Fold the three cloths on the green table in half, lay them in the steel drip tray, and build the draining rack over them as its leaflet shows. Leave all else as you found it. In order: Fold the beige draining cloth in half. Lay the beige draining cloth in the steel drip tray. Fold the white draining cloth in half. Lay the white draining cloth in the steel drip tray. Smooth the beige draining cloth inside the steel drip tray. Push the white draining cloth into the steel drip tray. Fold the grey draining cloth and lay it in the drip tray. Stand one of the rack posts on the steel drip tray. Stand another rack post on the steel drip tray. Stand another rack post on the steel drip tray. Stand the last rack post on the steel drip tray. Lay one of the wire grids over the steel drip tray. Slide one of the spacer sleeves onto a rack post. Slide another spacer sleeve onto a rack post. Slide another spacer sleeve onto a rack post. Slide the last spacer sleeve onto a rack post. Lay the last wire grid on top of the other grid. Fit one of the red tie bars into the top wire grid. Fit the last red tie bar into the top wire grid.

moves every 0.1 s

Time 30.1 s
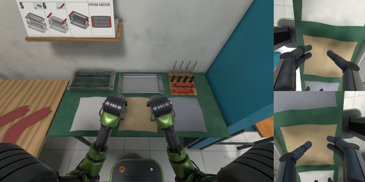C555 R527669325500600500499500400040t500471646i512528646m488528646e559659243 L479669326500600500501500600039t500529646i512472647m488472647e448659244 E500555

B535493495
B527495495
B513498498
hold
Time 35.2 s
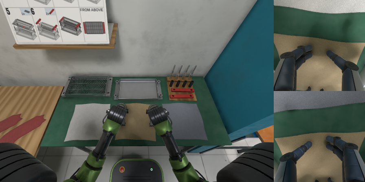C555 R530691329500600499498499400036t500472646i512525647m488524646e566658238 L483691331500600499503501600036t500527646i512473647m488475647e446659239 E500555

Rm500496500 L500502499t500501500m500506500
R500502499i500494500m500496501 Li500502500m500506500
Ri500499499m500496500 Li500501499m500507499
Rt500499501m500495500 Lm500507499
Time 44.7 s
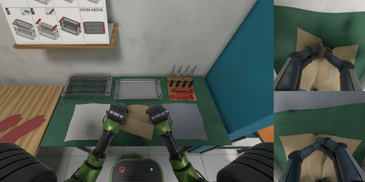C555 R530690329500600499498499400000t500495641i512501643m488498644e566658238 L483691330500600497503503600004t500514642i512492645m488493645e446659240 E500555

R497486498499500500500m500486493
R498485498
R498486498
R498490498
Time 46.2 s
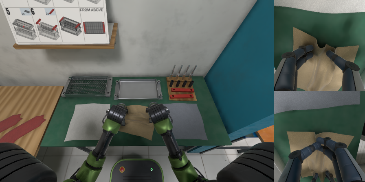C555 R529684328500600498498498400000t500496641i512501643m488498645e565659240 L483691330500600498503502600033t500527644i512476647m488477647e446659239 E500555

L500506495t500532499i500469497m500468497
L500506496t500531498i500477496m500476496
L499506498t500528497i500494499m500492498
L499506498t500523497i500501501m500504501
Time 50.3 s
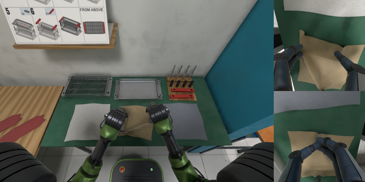C555 R529684328500600498498498400000t500496641i512501643m488498645e565659239 L483686321500600497503503600084t500550646i512449647m488449647e442658234 E500555

hold
Li500501500m500501500
Lt500501500
Lt500497500i500502500m500503500
R499500499500501500500t500502498i500501499m500498498 L501499501t500495500i500504500m500505500
R498500499t500480504i500520503m500517502 L502499502500501500500m500505500
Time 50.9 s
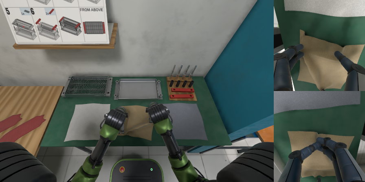C555 R529684328500600498497498400000t500495641i512501643m488498645e565659240 L483685321500600497503503600080t500549646i512451647m488451647e442658234 E500555

R497500498500502500500t500461504i500536504m500539503 L503499504500502500500i500504500
R496500498500503500500t500463504i500540503m500543502 L504499504500503500500t500495500i500503500m500504500
R495501498500504500500t500474501i500529501 L505499505501503500500t500499500m500501500
R495501498500504500500i500516499m500518498 L506499506501504500500t500501500
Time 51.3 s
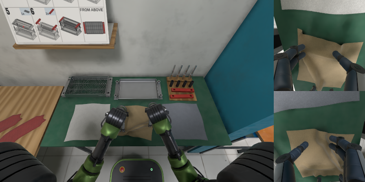C555 R528684328500600498494498400062t500459646i512538647m488537648e565659240 L484685323500600497505503600072t500544646i512455647m488455647e443658236 E500555

R495501497500504499500t500495500m500508499 L506499506501504500500t500502500
R494501497500504499500 L506499506500504499500
R495501497500504500500 L505499506500504499500
R495500498500503500500 L505499506500503500500
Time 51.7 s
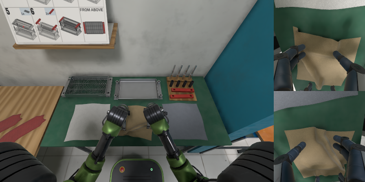C555 R526685327500600497489497401073t500454646i512545647m488544647e565659241 L486685325500600498510502599073t500546646i512455647m488455647e445658238 E500555

R496500498500503500500 L504499504500503500500
R496500498 L504499503
hold
R499500498500501500500 L501499501501501500500
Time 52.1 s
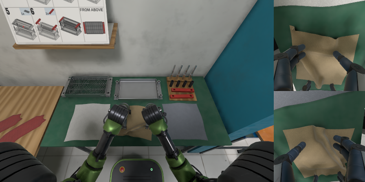C555 R525685327500600497487497401073t500454646i512545646m488545647e565659242 L487685327500600497513503599073t500546646i512455647m488455647e446659240 E500555

hold
L500500499
hold
hold
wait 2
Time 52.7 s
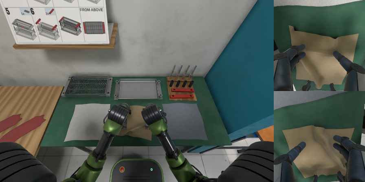C555 R525685326500600497486497401073t500454646i512545646m488545647e565659242 L487685327500600498514502599073t500546646i512455647m488455647e446659240 E500555

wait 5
R500502499 L500502498
R500505499 L499505498
R500508499 L499508497
R500509498 L499509497
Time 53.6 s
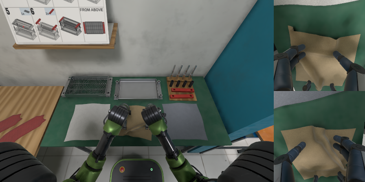C555 R525687326500600497486497401073t500454646i512545646m488545647e565659241 L487687327500600498514502599073t500546646i512455647m488455647e445659239 E500555

R500509498501500501500 L499509496
R500508498 L499508496
R500505499 L499505497
hold
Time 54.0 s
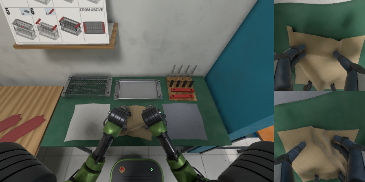C555 R525690326500600498486498401073t500454646i512545646m488545647e566659240 L487689326500600498514502599073t500546646i512455647m488455647e444658237 E500555

hold
R500500499
hold
L500500499
R500500499
R500501499 L500502499
R500503499 L500502499
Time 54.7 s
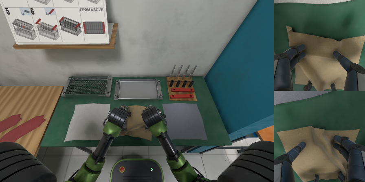C555 R525690326500600498486498401073t500454646i512545646m488545647e566659240 L487690326500600498514502599073t500546646i512455647m488455647e444658237 E500555

R500503499 L500503499
R500503499 L500503499
R500503499 L500503499
L500503500
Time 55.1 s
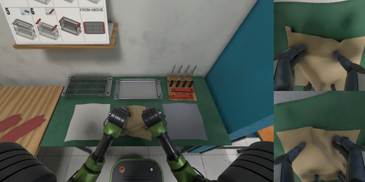C555 R525691326500600498486498401073t500454646i512545646m488545647e566659239 L487691326500600498514502599074t500546645i512455647m488455647e444658237 E500555

L500504500
L500503499499500500500
L500503499
Lt500501500
R500503499
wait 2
Rt500505500i500495500m500495500 Lt500495500i500505500m500505500
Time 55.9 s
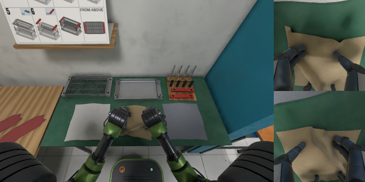C555 R525691327500600499486499401074t500454645i512545646m488545647e566659239 L487691326500600499513501599074t500546645i512455647m488455647e444658237 E500555

hold
Ri500495500m500495500 Lt500494500m500505500
R500502499t500501500i500495500m500495500 L500502500t500495500i500505500m500505500
Ri500495500m500495500 Lt500494500m500505500
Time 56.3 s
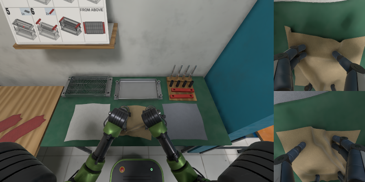C555 R525691326500600499486499401069t500454645i512542646m488540647e566659239 L487691326500600498513502599068t500543645i512457647m488459647e444658237 E500555

Ri500495500m500495500 Li500505500m500505500
R500503499i500495500m500495500 Li500505500m500505500
Rt500501500i500495500m500495500 L500503499t500495500i500505500m500505500
Ri500495500m500495500 Lt500495500i500505500m500505500
R500502500m500495500 Li500505500m500505500
Rt500501500i500495500m500495500 Lt500495500
Ri500495500m500495500 Li500505500m500505500
R500503500i500495500m500495500 L500502499i500505500
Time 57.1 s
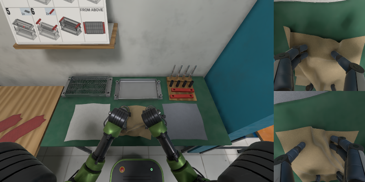C555 R525691326500600498486498401064t500453645i512536647m488534647e566659240 L487691326500600498513502599060t500539645i512462647m488462647e444658237 E500555

Ri500495500m500495500 Lt500500501i500505500m500505500
R500502500i500495500m500495500 Li500505500m500500499
Ri500495500m500494500 L500503500t500501500i500505500m500499500
Ri500495500 Li500505500
Ri500495500 Li500505500
Ri500495500m500499500
R500503500i500495500
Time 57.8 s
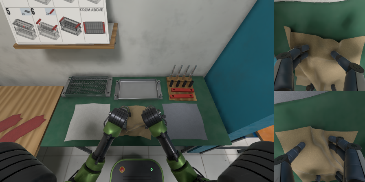C555 R525691326499600498486498401062t500453645i512532647m488533647e566659240 L487691326500600498513502599058t500540645i512465647m488462647e444658237 E500555

Ri500495500 Li500505500
Ri500494500
Li500501500
R500502501t500505500i500496499m500496499 L500502500t500491499i500507499m500507499
Rt500515499i500489497m500489497 Lt500481497i500514497m500514498
Rt500525497i500482495m500482495 L500503500t500474494i500521495m500520496
R500502499t500527495i500481495m500481495 Lt500477493i500520495m500519496
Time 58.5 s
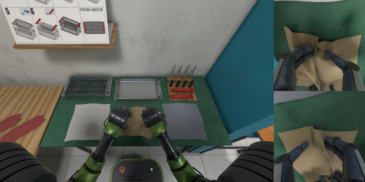C555 R525691327500600498486498401036t500467644i512520644m488521644e566659240 L487691326500600498513502599025t500520642i512479644m488476644e444658237 E500555

R500502498t500524495i500484496m500483496 Lt500482494i500518496m500517496
R500502498t500517495i500486497m500486497 Lt500488497i500513498m500513498
Rt500512497i500488498m500488498 L500501499t500492499i500510498m500510498
R500501499t500509498i500490498m500490498 L500502499t500493500i500509499m500508499
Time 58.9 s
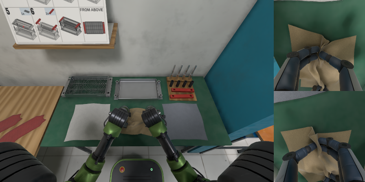C555 R525692326500600498486498401001t500487639i512505641m488506641e566659239 L487692326500600498514502599000t500507638i512492642m488490642e444658237 E500555

R500502499t500507499i500491499m500491499 L500503499t500493499i500509498m500508499
Rt500508498i500491498m500491498 L500503499t500492498i500510497m500508498
Ri500491498m500490498 Lt500491497i500511497m500509497
R500502500t500511496i500491497m500490497 Lt500490496i500511496m500510496
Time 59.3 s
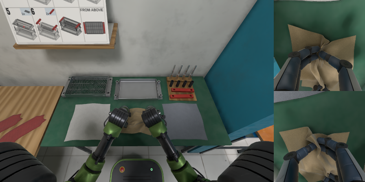C555 R524692326499600498486498401000t500487641i512501643m488502643e566659239 L487692326500600498514502599000t500507640i512493643m488492643e444658237 E500555

Ri500490497 Li500512496
Rt500512495i500490496m500490496
Rt500513495m500489496
Ri500489495 Lm500510496
R500501500 L500503499t500489495
R500498500500499499500t500514494m500488495 L499500499
R501494500i500489495 L499495499500499500500i500512495
R501489500 L499490500m500510496
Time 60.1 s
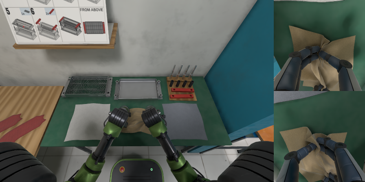C555 R525691326500600498487498401000t500487642i512501644m488501643e566659239 L487691326500600498513502599000t500507640i512493644m488492643e444658237 E500555

R501485500500498500500t500514494i500488494 L499485500500498500500t500488495i500512495m500510496
R501482500m500489495 L500482500500498500500i500513495m500510496
R501481500500498500500 L500480500500498500500
R502479501500498500500t500514494 L500479500500498500500t500488494m500511495
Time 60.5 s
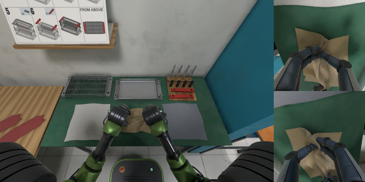C555 R525686326500600498489498401000t500488642i512500644m488500644e565659241 L486687326500600498511502599000t500507641i512493645m488492644e445659239 E500555

R502478501500497499500i500488494 L499478501500497500500t500487494i500514494
R503477501501497499500m500489494 L499477501500497500500m500511495
R503477502501497500500 L500476502500497500500
R503477503501497500500 L500476503500497500500i500514493m500512495
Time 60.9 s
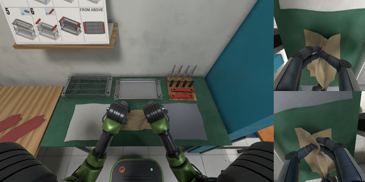C555 R526679327501600499492499400000t500488642i512500644m488500644e564659243 L486679326500600498508502600000t500507641i512493645m488493644e447659242 E500555

R503477504500497500500 L500476504501496501500
R504477504500497500500 L500477505t500486493
R504478505500497500500 L500478505501497500500i500515493
R504479505501497500500 L500479505500497500500
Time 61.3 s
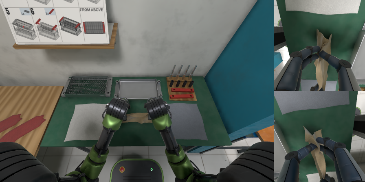C555 R527670329500600499496499400000t500488642i512500644m488500644e561659247 L486671329500600499504501600000t500507641i512493645m488493644e450659247 E500555

R504480505501497500500i500488494 L500481504500497500500
R504482505 L500482504500497500500
R504484504500498500500t500515493m500488494 L500484504
R504487504i500488494 L499487504500498500500
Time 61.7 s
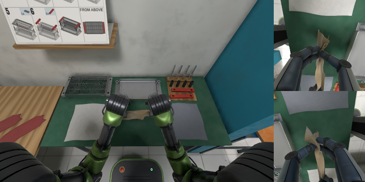C555 R528664331500600500499500400000t500488642i512500644m488500644e559659251 L487664330500600499501501600000t500507641i512494645m488493644e452659252 E500555

R503490503500499499500 L499490503
hold
R502497500i500488494
R502499500500500500500
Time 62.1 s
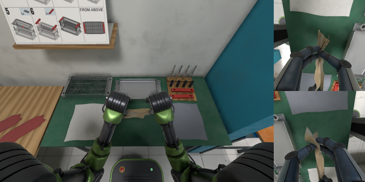C555 R528662331501600500500500400000t500488642i512500644m488500644e558659253 L487662331501600499500501600000t500507641i512494645m488493644e454659254 E500555

hold
hold
R501500499
hold
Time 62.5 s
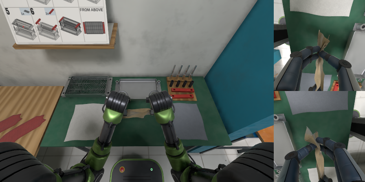C555 R528662332500600500501500400000t500487642i512500644m488500644e558659253 L487662331501600499500501600000t500507641i512494645m488493644e454659254 E500555

hold
hold
hold
hold
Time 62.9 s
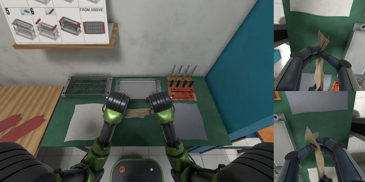C555 R528662332500600500501500400000t500488642i512500644m488500644e558659253 L487662331501600499500501600000t500507641i512494645m488493644e454659254 E500555

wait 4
R502501502 L499501502
R502503506 L499503506
R502504509 L499504509
R502505511 L499505511501500501500
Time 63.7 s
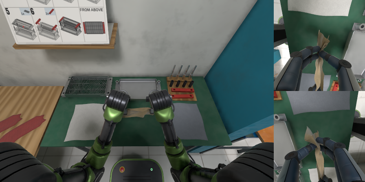C555 R528662333500600500501500400000t500487642i512500644m488500644e558659254 L487663333501600499500501600000t500507641i512494645m488493644e454659256 E500555

R502505512 L500505512
R502505513 L500505513
R501506514 L500506514
R501506515 L500506515
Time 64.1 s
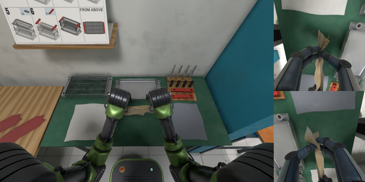C555 R529664338500600499501499400000t500488642i512500644m488500644e557659257 L487665338500600500500500600000t500507641i512494645m488493644e455658258 E500555

R502506516 L500506516
R502506516 L500506517
R501506517501500500500 L500506517
R501506518 L500505518
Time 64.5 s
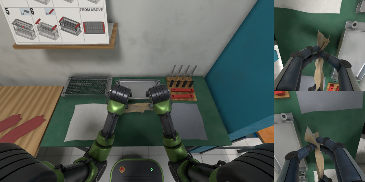C555 R529666344500600500501500400000t500488642i512500644m488500644e556658260 L488666344500600500500500600000t500507641i512494645m488493644e457658261 E500555

R501506519 L500505519
R501505520501501500500 L500505520
R501504520 L500505521
R501504521 L500504521
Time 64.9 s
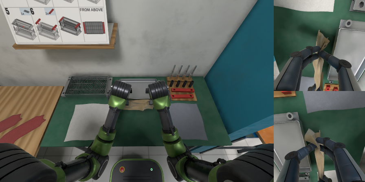C555 R529668351500600500500500400000t500488642i512500644m488500644e555658264 L488668351500600500500500600000t500507641i512494645m488493644e458657265 E500555

R501504522 L500504521
R501504522 L500503522
R501503522 L499503522
R501502523 L499502523
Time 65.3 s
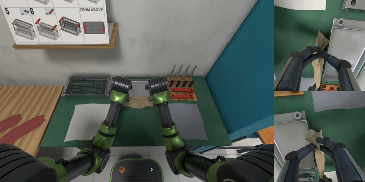C555 R522668355500600500501500400000t500488642i512500644m488500644e547655266 L481668355500600500499500600000t500507641i512494645m488493644e453655267 E500555

R501501523 L499502523
R501502523 L499501524
R500502524 L499502523
R500502523 L499502523
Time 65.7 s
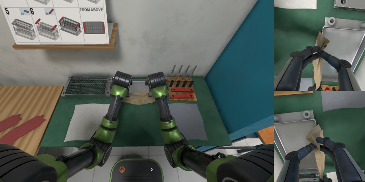C555 R522669362500600500501500400000t500488642i512500644m488500644e545654272 L481669362500600500499500600000t500507641i512494645m488493644e455653273 E500555

R500502523 L499503522
R501504521500500500500 L499504522
R501506521499500500500 L499506521499499500500
R501509520498500500500 L499508520
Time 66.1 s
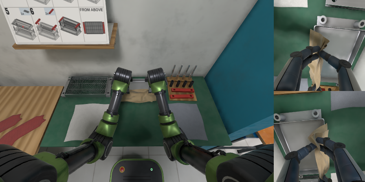C555 R522670371500600499501499400000t500488642i512500644m488500644e544651278 L481670371500600499499501600000t500507641i512494645m488493644e456651279 E500555

R500511520498500500500 L499511519498500500500
R500513519498501500500 L499513519498500500500
R500514518498501500500 L499514518498500500500
R501514516498501500500 L499514517498500500500
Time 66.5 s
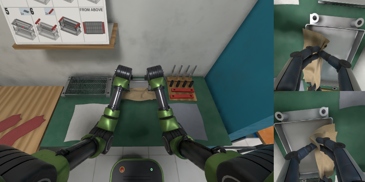C555 R522674377500600496501496400000t500488642i512500644m488500644e543649283 L481674376500600496499504600000t500507641i512494645m488493644e457648284 E500555

R501514515498500500500 L499515515498500500500
R501514514497500500500 L499514514497500500500
R500514514497500500500 L499515513497500500500
R500515513497500500500 L499514513497500500500
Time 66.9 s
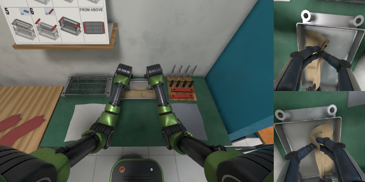C555 R522679383500600492501492400000t500488642i512500644m488500644e543647288 L481680382500600492499508600000t500507641i512494645m488493644e457646288 E500555

R500515512497500500500 L499515511497500500500
R501514510497500500500 L499514511497500500500
R501513510497500500500 L499513510497500500500
R501512510497501500500 L499512510497500500500
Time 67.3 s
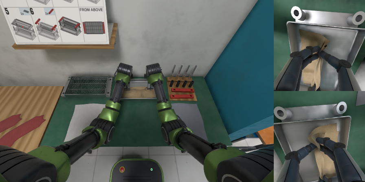C555 R522684386500599489501489401000t500488642i512500644m488500644e542644292 L481684386500599489499511599000t500507641i512494645m488493644e458643293 E500555

R500511510497501500500 L499510510497500500500
R500509509497500500500 L498510509497500500500
R501509508497500500500 L499509509497500500500
R501507507497500500500 L499508507497500500500
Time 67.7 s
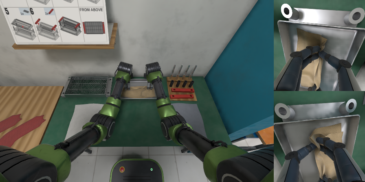C555 R522687390500599485501485401000t500488642i512500644m488500644e541641296 L481687389500599484498516599000t500507641i512494645m488493644e458640297 E500555

R501505505 L499505505
R501503502
hold
hold
hold
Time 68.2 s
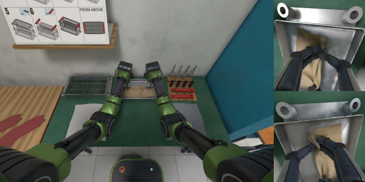C555 R522688391500599483501483401000t500487642i512500644m488500644e541640299 L481688391500599483498517599000t500507641i512494645m488493644e459638299 E500555

R501501501t500513494i500491495m500491495 L499501500t500489495i500511495m500510496
R501500503t500502499i500506500m500505500 L500501502t500502500i500499499m500498500
R501500505t500489502i500522502m500519502 L500501504501501500500t500517503i500484501m500484502
R500500505t500484503i500522502m500526502 L500501505t500522504i500479501m500480502
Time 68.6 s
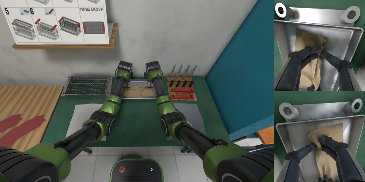C555 R522688392500599483501483401009t500484643i512510645m488509645e541639300 L481688392500599484499516599011t500515643i512487646m488486645e459638300 E500555

R499499505501500500500t500483503i500523502m500524502 L500499505t500521503i500480501m500481501
R499498505i500514501m500515501 L500498505t500511502i500489501m500490501
R499499506502500500500t500492502m500506501 L500499506501500500500t500507501m500496500
R500499507t500494501i500503500 L500499507t500504501
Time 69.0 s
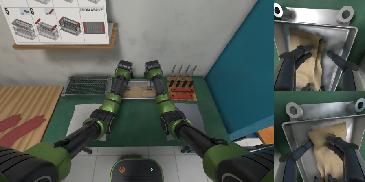C555 R522688395500599485501485401039t500471645i512527647m488528647e541638301 L481688394500599484499515599039t500529645i512472647m488472647e459637302 E500555

R500499507502501500500t500495501 L500499507502500500500
R500499507502500500500t500496501 L500498507
R500498507502500500500 L500498507503500500500
R500497507502500500500t500498501 L500497507
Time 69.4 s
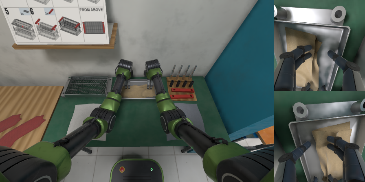C555 R522687397500599487501487401042t500469646i512528646m488528647e541637302 L481688397500599487499513599041t500530646i512472647m488472646e459636303 E500555

R500496506502500500500t500500501 L500497506503500500500t500499500
R500496506503500500500t500499500 L500496506
R500496506 L500496506503500500500
R500496505503500500500 L500495505
